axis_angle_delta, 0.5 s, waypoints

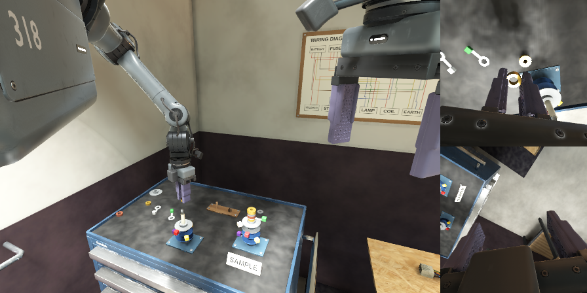R 387 -64 455, 0 0 -100, 0 -100 0, 94. L 235 475 111, 0 0 -100, 41 -91 0, 20. Base. Camera 149 -244 542, 28 90 -33, 95 -31 -3

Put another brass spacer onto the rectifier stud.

right position: 0.0 0.0 0.0
left position: -1.7 -8.6 3.6; rotation: -0.02 0.01 1.00 6.0; gripper: 0.0
base: 0.0 0.0 0.0
